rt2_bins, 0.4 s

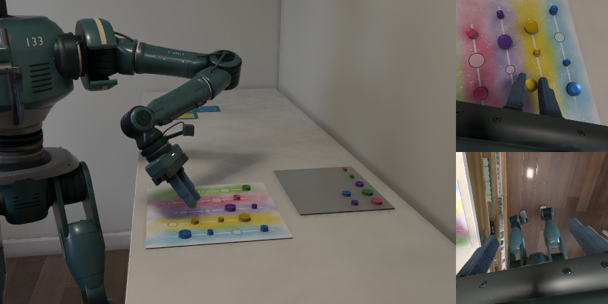R 347 -60 281, 0 0 -100, 0 -100 0, 110. L 389 326 49, 38 44 -81, 76 -65 0, 20. Base. Camera 1334 -53 510, -85 42 -33, 45 90 0

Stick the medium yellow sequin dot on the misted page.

0 128 128 128 128 128 128 0 126 80 123 128 128 128 220 128 128 128
